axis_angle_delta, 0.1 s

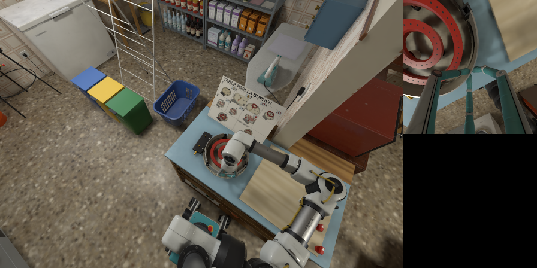R 378 14 879, -4 -6 -100, -92 -38 6, 5, tips 0 -6 198, 10 4 200, -10 4 199. Base. Camera 107 26 1799, 42 23 -88, 47 -88 0

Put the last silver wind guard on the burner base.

position: 0.1 0.0 -0.5; rotation: 0.64 -0.77 0.03 0.1; gripper: 0.0; thumb: 0.0 1.0 -0.4; index: -0.6 -1.0 -0.4; middle: 0.4 -0.9 -0.3
base: 0.0 0.0 0.0
